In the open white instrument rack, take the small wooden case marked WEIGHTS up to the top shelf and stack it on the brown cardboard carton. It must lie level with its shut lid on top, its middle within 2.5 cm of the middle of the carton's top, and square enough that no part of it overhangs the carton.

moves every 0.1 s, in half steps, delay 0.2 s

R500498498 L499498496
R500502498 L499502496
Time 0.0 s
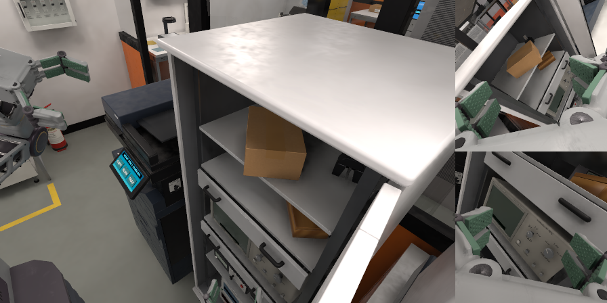C540 R512678328528511595594476476112e426685202 L427559367594533504491539408112e342622413

R499516496e502518502 L499516496e500520500
R499532496e502536502 L499532496e500536500
R499544496e502548502 L499544496e500546500
R500538498e503546504 L499538496e500542502
R500528498e503542504 L499528496e500532502
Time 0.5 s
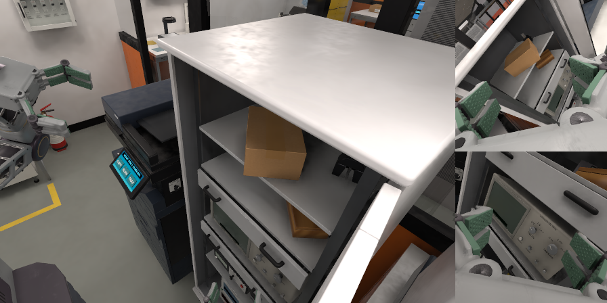C540 R512685328528511595594476476112e426691202 L427566367594533504490539408112e342629412

R500512498e503526504 L499512496e500516502
hold
hold
hold
L499500496
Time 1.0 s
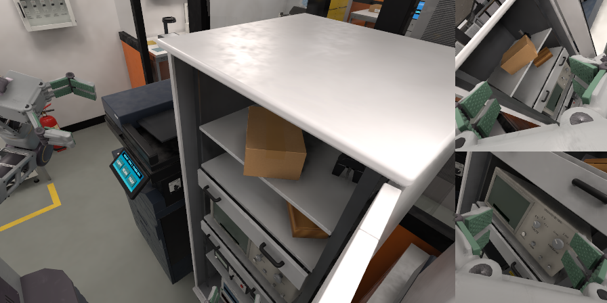C540 R512689328528511595594476476112e426697202 L427570367594533504491539408112e342632413

L499498496
L505486493494500503500
L512470488489500506500
R499498496 L519466480489500508500e529442513
L521472473491498508500e543450512
